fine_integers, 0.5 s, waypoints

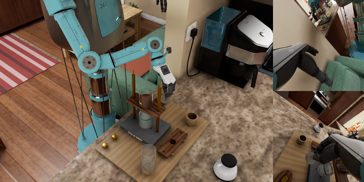R 497 -187 166, 1 0 -100, 79 -61 1, 4, tips 15 36 124, 22 54 125, 4 56 125. L 200 509 243, 0 0 -100, -64 77 0, 96, tips 15 12 123, 21 -106 124, 4 -106 125. Base. Camera 738 -1031 938, -32 68 -66, 91 42 -1
49698,-18724,16597,28125,13904,84,405,1507,3569,12411,2179,5357,12486,427,5590,12530,20002,50945,24297,10728,-29511,-22,9600,1523,1199,12310,2116,-10566,12424,411,-10620,12530,0,0,0

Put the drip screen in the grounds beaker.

46879,-19054,27984,22720,21704,12,0,1614,4783,12010,2037,4640,12203,465,5064,12303,19991,50966,24313,10729,-29513,-31,9600,1523,1199,12310,2116,-10566,12424,411,-10620,12530,-1,2,5
